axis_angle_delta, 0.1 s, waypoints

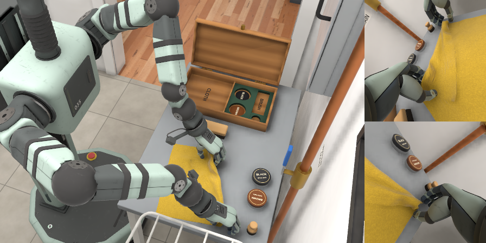R 622 -174 22, 1 -1 -100, 98 19 1, 30, tips 13 18 105, 17 61 105, 4 61 106, -10 61 102. L 524 16 25, -1 1 -100, -99 16 1, 30, tips 13 -18 104, 17 -61 105, 4 -61 105, -10 -61 102. Base. Camera 659 -640 1049, -20 59 -78, 94 33 1

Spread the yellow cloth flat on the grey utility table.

right position: 0.0 0.0 0.0; gripper: 3.0; thumb: 0.0 0.0 0.0; index: 0.0 0.0 0.0; middle: 0.0 0.0 0.0; ring: 0.0 0.0 0.0
left position: 0.0 0.0 0.1; rotation: -0.39 -0.21 0.90 0.7; gripper: 3.1; thumb: 0.0 0.0 0.0; index: 0.0 0.0 0.0; middle: 0.0 0.1 0.0; ring: 0.0 0.0 0.0
base: 0.0 0.0 0.0
